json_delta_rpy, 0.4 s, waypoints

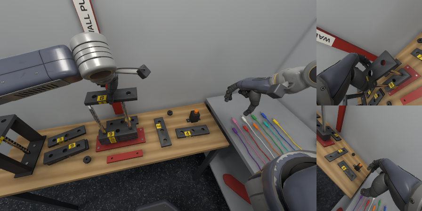R 373 -372 1052, 0 1 -100, 97 26 0, 63, tips 16 7 125, 24 86 126, 6 86 126, -10 40 66, -22 39 59. L 492 68 1085, 5 22 -98, -100 9 -3, 49, tips 16 -15 125, 24 -78 126, 6 -78 125, -10 -43 56, -22 -41 51. Base. Head -12 48. Camera 111 -18 1415, 65 -14 -74, -22 -98 0

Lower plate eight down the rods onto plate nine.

{"right": {"position": {"x": -0.4, "y": -0.4, "z": 0.0}, "thumb": {"thumb_x": -0.2, "thumb_y": -0.3, "thumb_z": 0.0}, "index": {"index_x": 0.0, "index_y": -0.2, "index_z": 0.0}, "middle": {"middle_x": 0.0, "middle_y": 0.1, "middle_z": 0.0}, "ring": {"ring_x": 0.0, "ring_y": 0.0, "ring_z": 0.1}, "little": {"little_x": 0.3, "little_y": 0.0, "little_z": 0.1}}, "left": {"position": {"x": -0.4, "y": 29.4, "z": -1.9}, "rotation": {"roll": 0.2, "pitch": 0.5, "yaw": 5.0}, "grip": 0.35, "thumb": {"thumb_x": 1.1, "thumb_y": -40.0, "thumb_z": -13.0}, "index": {"index_x": -1.9, "index_y": 21.0, "index_z": -4.1}, "middle": {"middle_x": -0.8, "middle_y": 19.7, "middle_z": -5.6}, "ring": {"ring_x": -0.2, "ring_y": 0.0, "ring_z": 0.0}, "little": {"little_x": 0.1, "little_y": -0.7, "little_z": 0.1}}}
